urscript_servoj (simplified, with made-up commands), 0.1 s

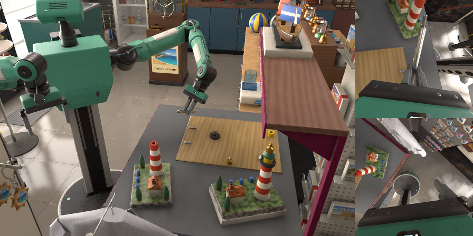R joints 118 35 -97 97 -66 96 -130, 564 -148 415, 0 1 -100, 19 -98 -1, 110. L joints 41 105 -54 119 128 -64 -50, 383 444 214, 6 -54 -84, -82 -50 27, 12. Torso joints 677. Base. Camera 1501 -85 954, -78 33 -53, 41 91 -2
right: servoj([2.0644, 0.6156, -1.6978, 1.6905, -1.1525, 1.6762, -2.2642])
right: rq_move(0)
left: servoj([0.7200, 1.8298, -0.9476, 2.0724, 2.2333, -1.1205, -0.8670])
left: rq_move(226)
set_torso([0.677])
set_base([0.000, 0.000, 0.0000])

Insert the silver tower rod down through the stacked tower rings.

right: servoj([2.0649, 0.6154, -1.6973, 1.6895, -1.1519, 1.6768, -2.2649])
left: servoj([0.5874, 1.8593, -0.8491, 2.0724, 2.2767, -1.0832, -0.9024])
left: rq_move(255)
set_base([0.000, 0.000, -0.0003])
